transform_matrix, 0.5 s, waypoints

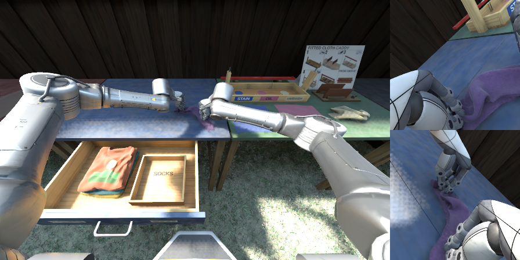R 705 -48 826, 1 1 -100, 91 42 2, 0, tips 17 43 134, 25 53 135, 6 54 135, -11 55 131. L 797 90 823, 9 -4 -99, -93 36 -10, 0, tips 18 -49 132, 26 -60 136, 5 -58 134, -12 -53 131. Base. Head 0 45. Camera 138 0 1302, 70 0 -71, 0 -100 0
right matrix: -0.417 0.909 0.013 0.705 0.909 0.417 0.011 -0.048 0.005 0.016 -1.000 0.826; gripper: 0.000; thumb: 0.017 0.043 0.134; index: 0.025 0.053 0.135; middle: 0.006 0.054 0.135; ring: -0.011 0.055 0.131
left matrix: -0.363 -0.927 0.095 0.797 -0.932 0.361 -0.041 0.090 0.004 -0.103 -0.995 0.823; gripper: 0.000; thumb: 0.018 -0.049 0.132; index: 0.026 -0.060 0.136; middle: 0.005 -0.058 0.134; ring: -0.012 -0.053 0.131
base: 0.000 0.000 0.000
head: 0.002 0.786

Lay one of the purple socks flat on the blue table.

right matrix: -0.417 0.909 0.012 0.707 0.909 0.417 0.012 -0.048 0.006 0.016 -1.000 0.818; thumb: 0.026 0.085 0.111; index: 0.019 0.030 0.123; middle: 0.005 0.039 0.128; ring: -0.011 0.051 0.131
left matrix: -0.364 -0.927 0.095 0.797 -0.931 0.362 -0.034 0.090 -0.003 -0.101 -0.995 0.821; thumb: 0.022 -0.080 0.114; index: 0.020 -0.036 0.124; middle: 0.006 -0.047 0.129
base: -0.001 0.000 0.000
head: -0.001 0.784
